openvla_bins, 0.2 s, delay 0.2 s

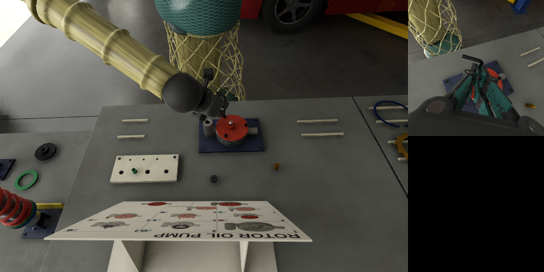R 51 -88 687, 43 2 90, 79 48 -39, 5. Base. Camera 632, -6 -59 -81

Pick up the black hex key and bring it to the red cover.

128 128 130 127 128 128 0 128 128 128
